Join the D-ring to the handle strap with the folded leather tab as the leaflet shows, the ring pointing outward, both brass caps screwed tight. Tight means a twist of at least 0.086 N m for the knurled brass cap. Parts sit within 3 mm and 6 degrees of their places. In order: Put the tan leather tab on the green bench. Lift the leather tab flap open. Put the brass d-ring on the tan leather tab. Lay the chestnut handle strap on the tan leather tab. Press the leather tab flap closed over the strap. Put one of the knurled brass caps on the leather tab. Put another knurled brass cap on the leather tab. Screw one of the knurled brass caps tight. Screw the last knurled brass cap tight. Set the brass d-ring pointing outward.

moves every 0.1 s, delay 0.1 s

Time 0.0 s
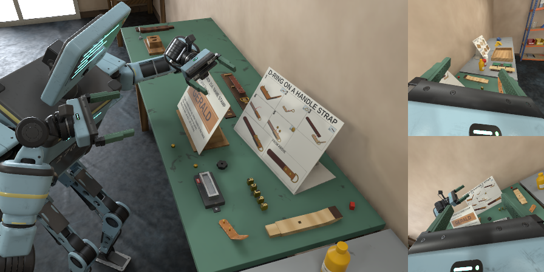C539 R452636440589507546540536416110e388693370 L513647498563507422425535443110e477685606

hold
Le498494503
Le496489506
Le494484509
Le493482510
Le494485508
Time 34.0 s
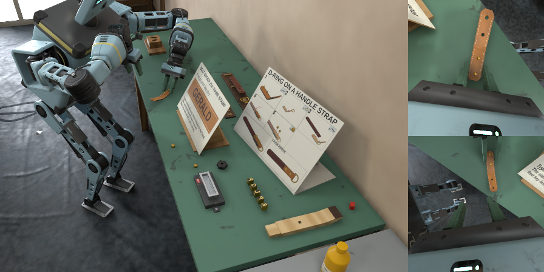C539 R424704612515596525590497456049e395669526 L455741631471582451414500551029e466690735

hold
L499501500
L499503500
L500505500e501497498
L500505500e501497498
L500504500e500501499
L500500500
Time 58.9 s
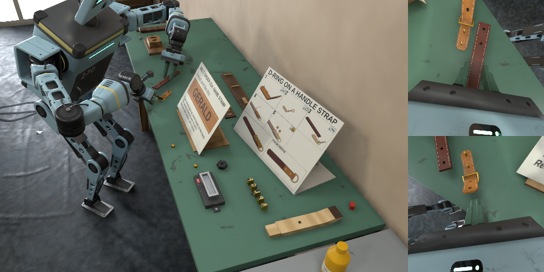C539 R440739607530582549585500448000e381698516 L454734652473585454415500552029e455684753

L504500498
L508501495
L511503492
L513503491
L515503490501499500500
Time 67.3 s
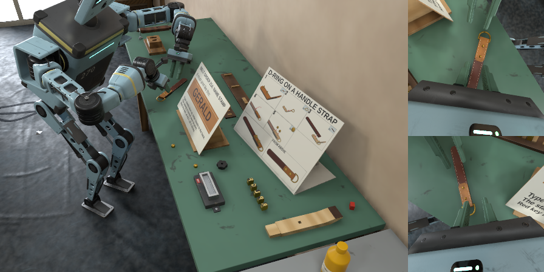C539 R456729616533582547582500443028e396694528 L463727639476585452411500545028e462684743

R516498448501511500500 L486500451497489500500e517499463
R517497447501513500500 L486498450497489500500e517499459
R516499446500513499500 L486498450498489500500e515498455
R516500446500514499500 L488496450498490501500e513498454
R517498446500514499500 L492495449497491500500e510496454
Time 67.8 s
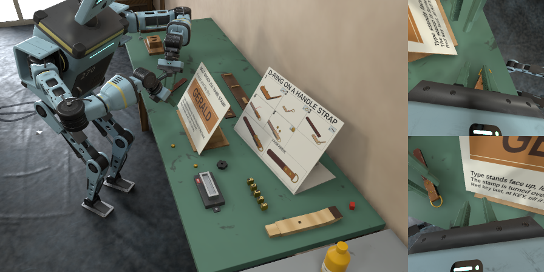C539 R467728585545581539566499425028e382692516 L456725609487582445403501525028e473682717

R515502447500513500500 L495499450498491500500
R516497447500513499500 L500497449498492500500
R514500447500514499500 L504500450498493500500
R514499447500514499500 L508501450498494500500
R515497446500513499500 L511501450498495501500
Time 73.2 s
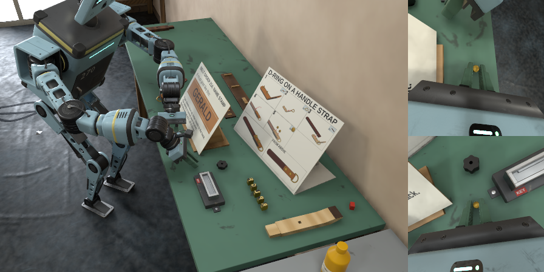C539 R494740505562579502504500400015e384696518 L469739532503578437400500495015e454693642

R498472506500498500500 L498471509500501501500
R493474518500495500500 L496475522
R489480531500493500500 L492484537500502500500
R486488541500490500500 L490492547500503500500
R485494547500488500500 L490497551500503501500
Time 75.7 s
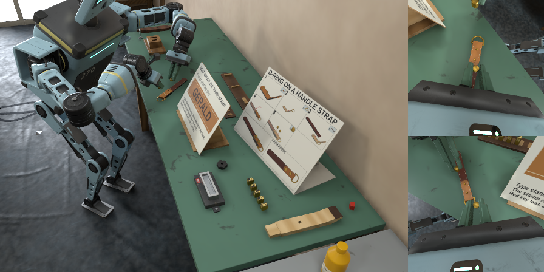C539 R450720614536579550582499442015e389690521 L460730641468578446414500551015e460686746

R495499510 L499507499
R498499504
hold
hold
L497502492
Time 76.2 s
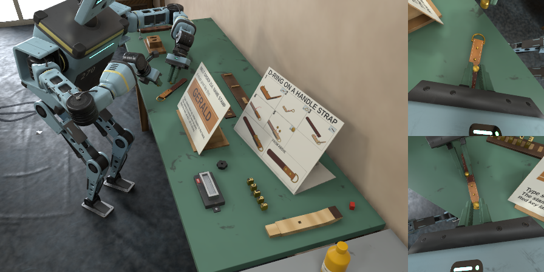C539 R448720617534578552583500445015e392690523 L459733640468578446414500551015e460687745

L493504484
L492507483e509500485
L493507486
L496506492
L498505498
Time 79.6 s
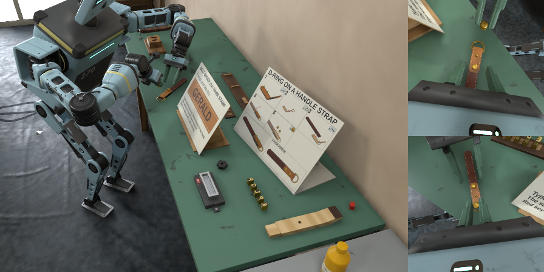C539 R449723620532578553586500449015e393692524 L458730636468578446414500551048e463687742

R501511503 L525503533499500501500
R502511503 L526503537
R502511502 L524499538
R502511502 L520496539
R501510502 L512502528
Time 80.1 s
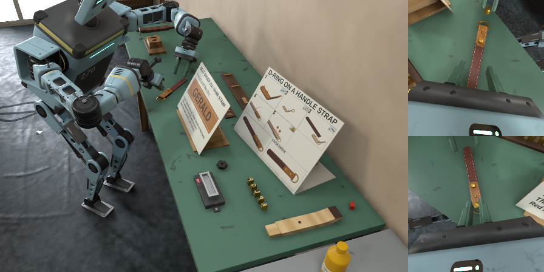C539 R450729622532578553586500449015e394696526 L471729657467577445414500551048e452686756

R501509502 L504514512
R501508502 L499520500
R501506501 L499516497
L499509498e502499498
hold
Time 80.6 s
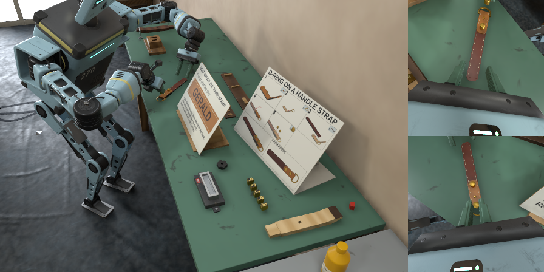C539 R450733623532578553586500449015e394698527 L472736660467577445414500551048e451687757

R500500500
L500500500
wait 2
L501508499
L501516498
L501515499499501500500
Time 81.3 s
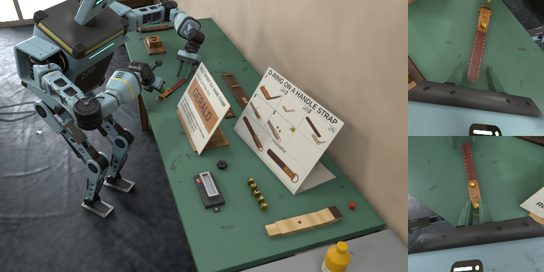C539 R450733623532578553586500449015e394699527 L472738659467577445414500551048e451687756

L500508500
L500503500500500500500
hold
hold
L500500500500500500460
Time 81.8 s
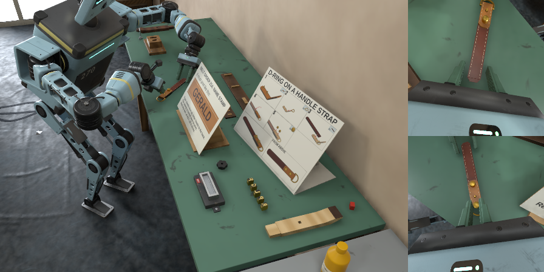C539 R450733623532578553586500449015e394699527 L472742659467576445414500551048e452688756

L500500500500500500460
L500500500500500500460
L500500500500500500470
hold
hold
R504502507
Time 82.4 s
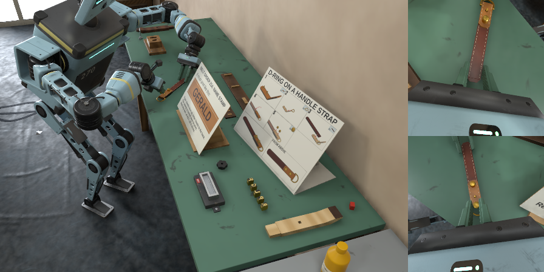C539 R450733623532578553586500449015e394699527 L472742659467576445414500551029e452688756

R507503514
R507505515499499500500
R506507512
R503507507500500500500
R501505502
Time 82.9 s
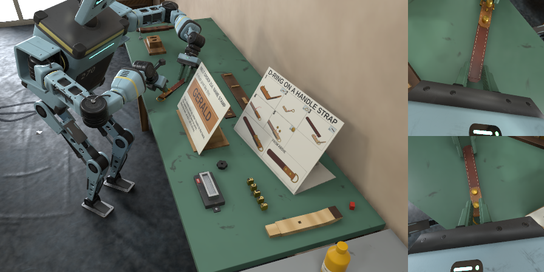C539 R453736629531579553586500450015e399700532 L472742659467576445414500551029e452688756

hold
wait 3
R500500499
R500501499
R500503500
R500504500
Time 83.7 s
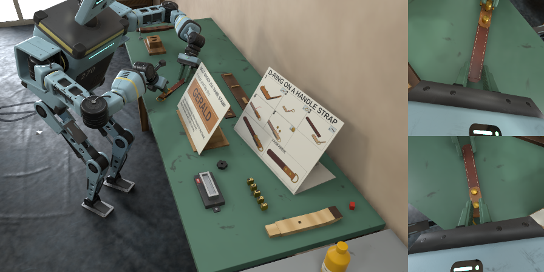C539 R453736629531579553586500449015e398701532 L472742659467576445414500551029e452688756

R500504500
R500505500e500499500
R500505500
R500500500
hold
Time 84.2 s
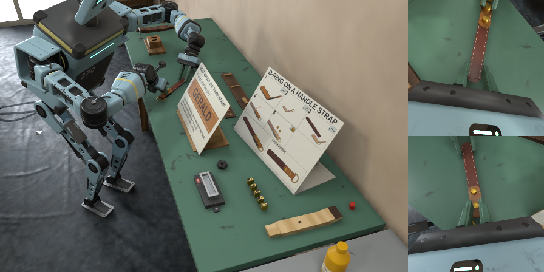C539 R453738629532578554586500449015e398701532 L472742659467577445414500551029e452688756

hold
hold
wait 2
R500500500500500500510
R500500500500500500509
hold
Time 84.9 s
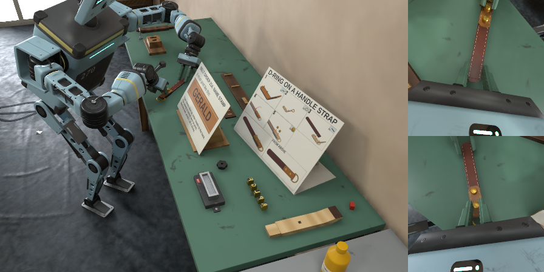C539 R453738629531579553586500449018e398701532 L472742659467576445414500551029e452688756

hold
R500498500499500501500
R500493499495500503500
R500490500491500506500
R501493503488500508500
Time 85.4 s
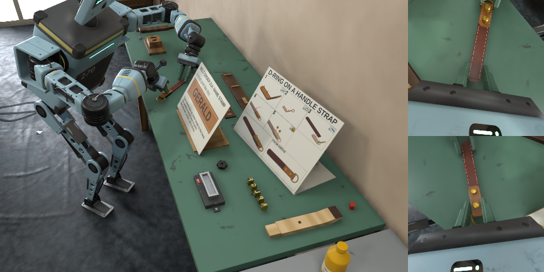C539 R453736629529582549586500449024e400699533 L472742659467576445414500551029e452688756

R503497505486500509500
R505501507484500510500
R505502508484500510500
R504502508484500510500
R504502508484500510500
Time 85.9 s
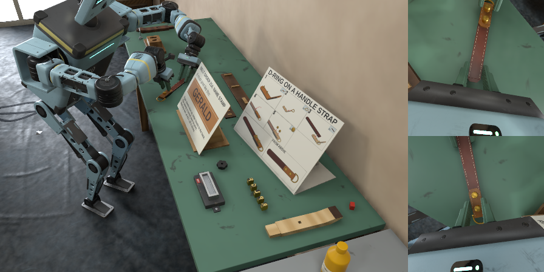C539 R455736632514596524586500450024e411688548 L472742659467576445414500551029e452688756

R504502507486500509500
R504501507488500508500
R503500504490500506500
R501500503493500503500
R500500501497500501500
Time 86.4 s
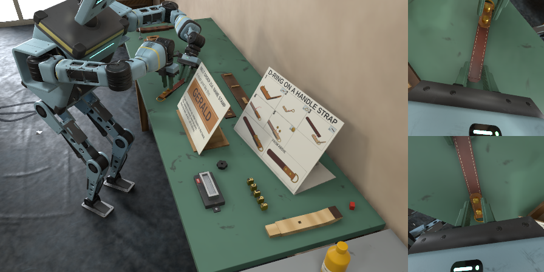C539 R457736635500600501586501450024e418681566 L472742659467576445414500551029e452688756

hold
hold
hold
R501503501
R502506501
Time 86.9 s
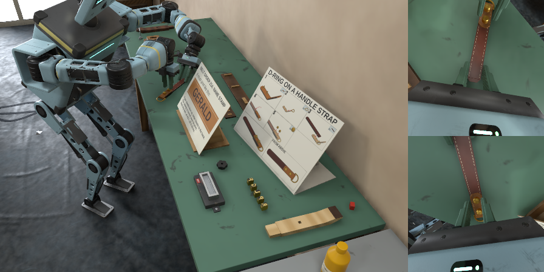C539 R457737636500600500586500450024e418681568 L472742659467576445414500551029e452688756

R501508500
R501508500500499500500
R500505500500494500500
R500502500500490500500
R500500500500493500500
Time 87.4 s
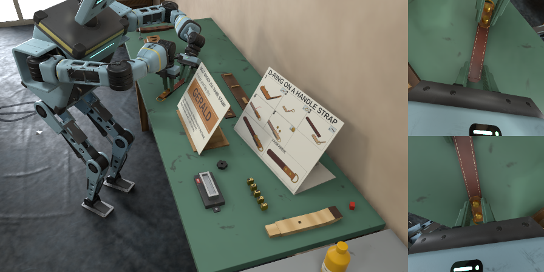C539 R457740636500600500589500455024e418683569 L472742659467576445414500551029e452688756

R500500500500497500500
hold
R500500500500500500476
hold
hold
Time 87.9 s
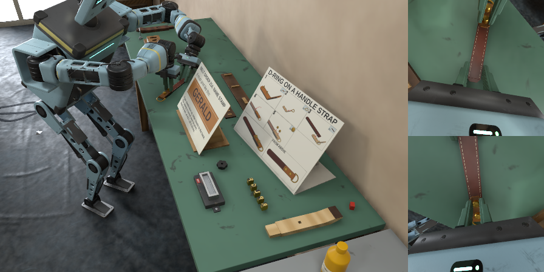C539 R457740636500600500591500459016e418683569 L472742659467576445414500551029e452688756

hold
R500500500500504500500
R500500500500521500500
R500500500500540500500
R500500500500549500500
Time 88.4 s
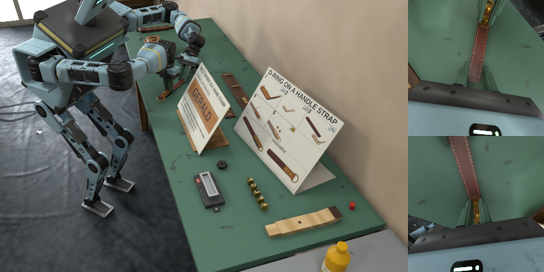C539 R457740636500600500575500434015e418683569 L472742659467576445414500551029e452688756

R500500500500551500500
R500500500500551500500
R500500500500552499500
R500500501500552499500
R500500501500551500500
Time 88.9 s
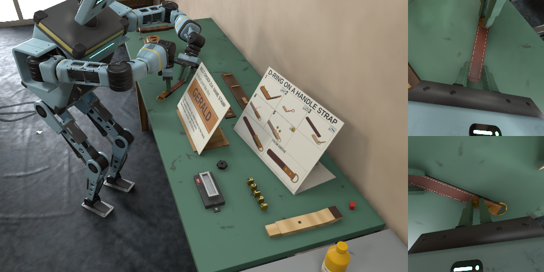C539 R457740636500600500499500400015e418683569 L472742659467576445414500551029e452688756

R500500501500551500500
R500500501500552500500
R500500501500551500500
R500501501500551500500
R500501501500552500500
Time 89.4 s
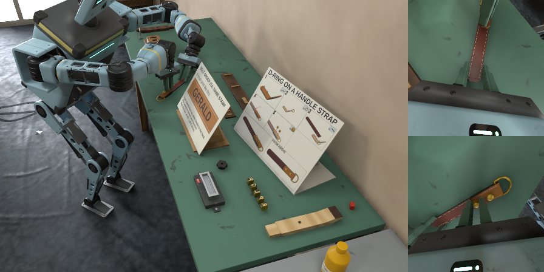C539 R457740636500600500418499442015e418684569 L472742659467576445414500551029e452688756

R500501501500550499500
R501501501500541499500
R501501501500529500500
R501501501501516500500
hold
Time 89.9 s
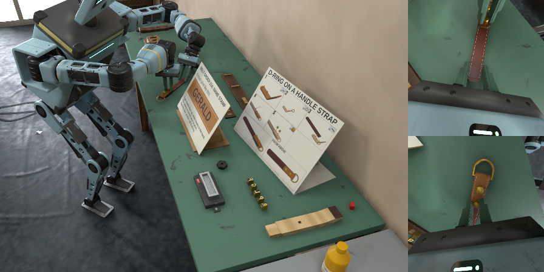C539 R457740636500600500401500513015e418684569 L472742659467577445414500551029e452688756

hold
R501500501500499500510
R501500501500499500507
hold
hold
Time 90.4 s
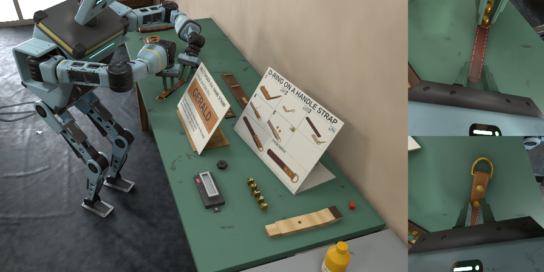C539 R457740636500600500401500513022e418684569 L472742659467576445414500551029e452688756

R499500500500496500500
R499500500500477500500
R500500500500457500500
R500500500500446500500
R500500500500444500500
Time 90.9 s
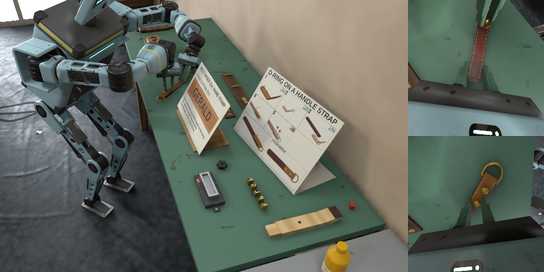C539 R457740636500600500408500461022e418684569 L472742659467576445414500551029e452688756

R500500500500443500500
R500500500500445500500
R500500500500445500500
R500500500500444500500
R500500500500444500500
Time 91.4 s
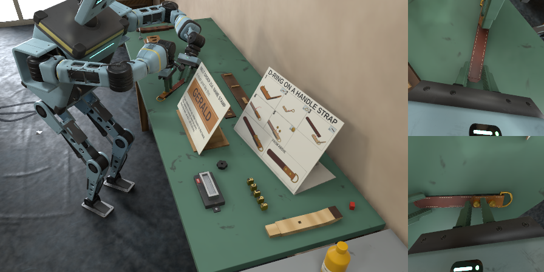C539 R457740636500600500477500403022e418684569 L472742659467576445414500551029e452688756

R500500500500444501500
R500500500500444501500
R500500500500444500500
R500500500501445500500
R500500499501445500500
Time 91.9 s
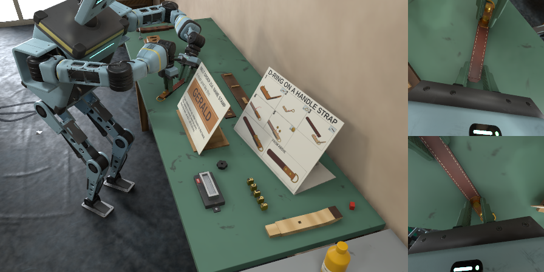C539 R457740636500600500572500430022e418683569 L472742659467576445414500551029e452688756

R500500500500444500500
R500500500500443500500
R500500500500444500500
R501500500500444500500
R500500500500444500500
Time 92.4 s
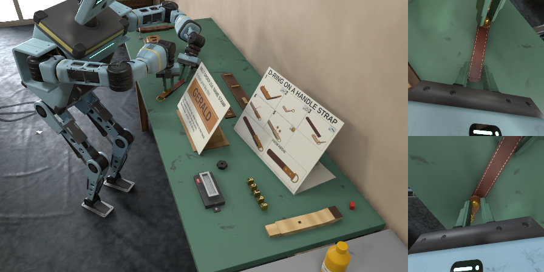C539 R457740636500600500593500536022e418683569 L472742659467576445414500551029e452688756

R500500500500444501500
R500500500500444501500
R500500500500443500500
R500500500500443500500
R500500500500444500500
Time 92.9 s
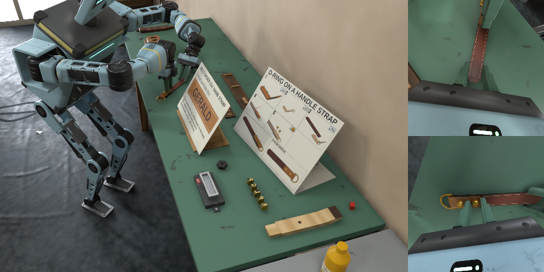C539 R457740636500600500526500597022e418683569 L472742659467576445414500551029e452688756

R500500500500445500500
R500500500500447500500
R500500500500456500500
R500500500500467500500
R500500500500482500500
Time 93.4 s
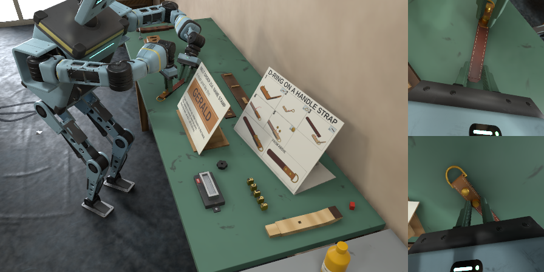C539 R457740636500600500435500576022e418683569 L472742659467576445414500551029e452688756

hold
hold
R500500500500500500478
hold
hold
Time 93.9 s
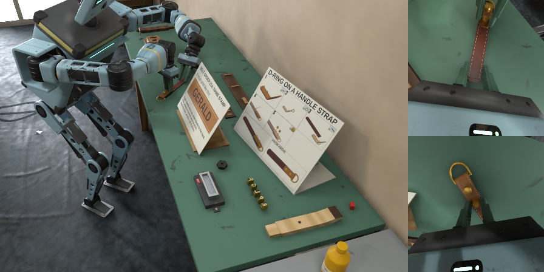C539 R457740636500600500431500573016e418683569 L472742659467576445414500551029e452688756

hold
R500500500500504500500
R500500500500523500500
R500500500500544500500
R500500500500555500500
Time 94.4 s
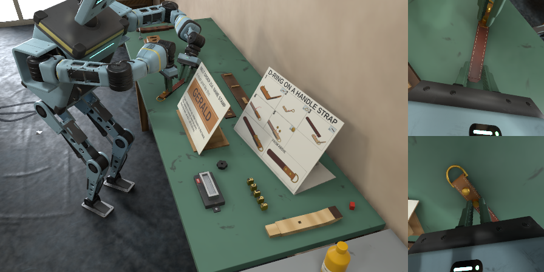C539 R457740636500600500450500586015e418683569 L472742659467576445414500551029e452688756

R500500500500556500500
R500500501500555500500
R500500501500556500500
R500501501500556500500
R500501501500556500500e500498500
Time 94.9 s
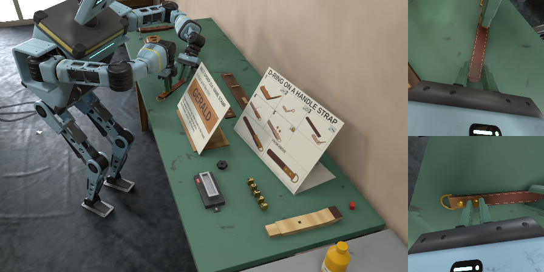C539 R457740636500600500549501587015e418683569 L472742659467576445414500552029e452688756

R500501501500556499500
R500501501500557499500
R500501501501556499500
R501501501501556500500
R501501501500556500500
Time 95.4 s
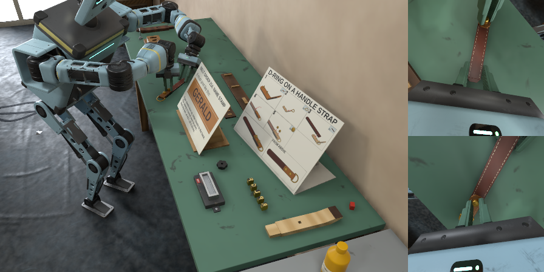C539 R457740635500600500600500503015e418683569 L472742659467577445414500551029e452688756

R501501501500556499500
R501501501500556499500
R501501501500556499500
R501501501500557499500
R501501501500556499500
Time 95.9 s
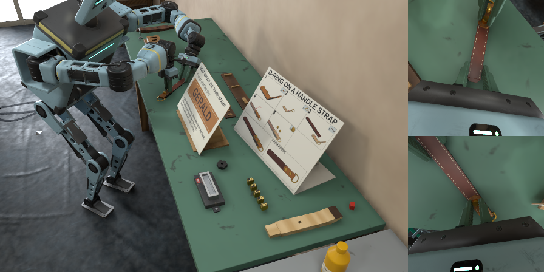C539 R457740636499600500553500415015e418683569 L472742659467577445414500551029e452688756

R501501500500556500500
R501501500500556500500
R501501500500556499500
R501501500499557499500
R501501500500556500500
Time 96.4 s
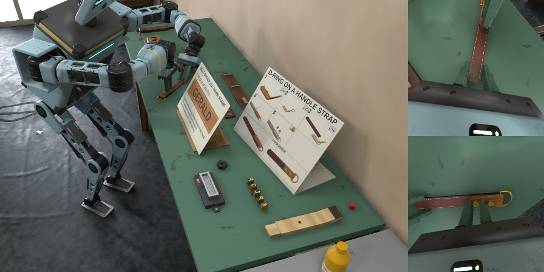C539 R457740636500600500454500411015e418684569 L472742659467577445414500551029e452688756

R501501500500556500500
R501501499500556500500
R500501499500554500500
R500501499500545500500
R500501500499533500500
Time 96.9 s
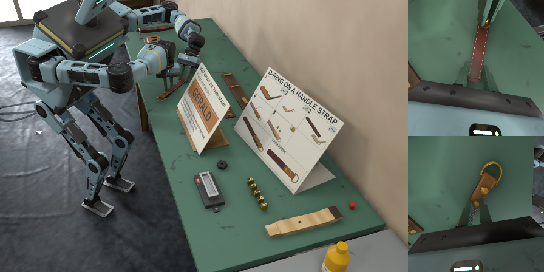C539 R457740636500600501400500491015e418685568 L472742659467577445414500551029e452688756

R500501500499517500500
R500501500500506500500
hold
hold
R500501500500499500510
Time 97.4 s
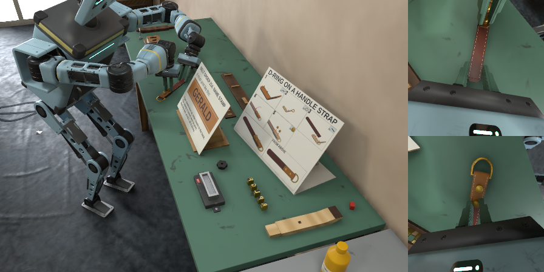C539 R457740636500600500401500514015e418685569 L472742659467576445414500551029e452688756

R500501500500499500507
R500500500500496500500
R500500500500477500500
R500500500500456500500
R500500500500446501500
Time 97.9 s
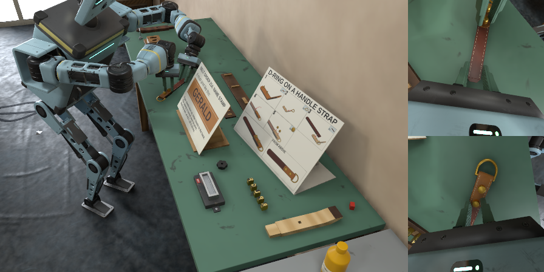C539 R457740636500600500400500490022e418685569 L472742659467576445414500551029e452688756

R500500500500445501500
R500500500500444500500
R500500500500444500500
R500500500500444500500
R500500500501444500500
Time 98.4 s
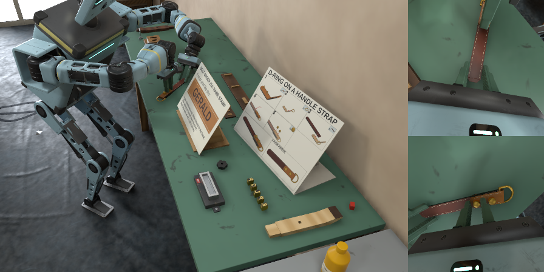C539 R457740636500600500457500410022e418684569 L472742659467576445414500551029e452688756

R500500500501444500500
R500500500500443500500
R500500500500444500500
R500499500500445500500
R500499500500444500500
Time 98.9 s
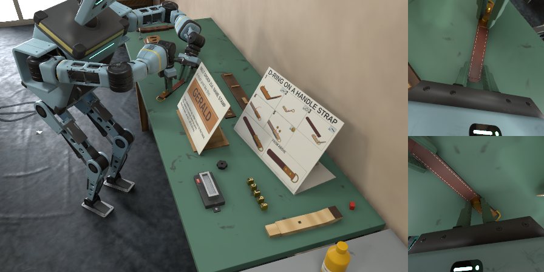C539 R457740636500600500556500417022e418684569 L472742659467576445414500551029e452688756

R500500500500444500500
R500501500500444500500
R500500500500444500500
R500500500500445500500
R500500500500444501500
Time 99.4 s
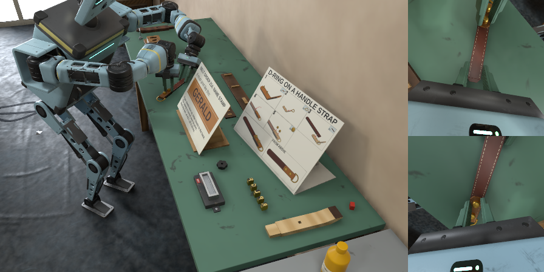C539 R457740636500600500600500506022e418684569 L472742659467576445414500551029e452688756

R500500500500444501500
R500500500500444500500
R500500500500444500500
R500500500500444500500
R500500500500443500500
